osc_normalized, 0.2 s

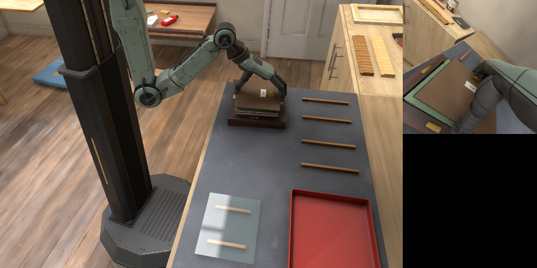R 461 158 86, 2 -3 -100, 97 26 1, 115, tips 21 -26 140, 27 136 143, 5 134 145, -16 134 141. Base. Camera 691 -870 831, -31 68 -67, 92 38 -4

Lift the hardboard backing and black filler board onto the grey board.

[0.035, -0.053, 0.024, 0.000, 0.000, 0.000, -1.00, 0.000, 0.000, 0.000, 0.000, 0.000, 0.000, 0.000, 0.000, 0.000, 0.000, 0.000, 0.000, 0.000, 0.000, 0.000]
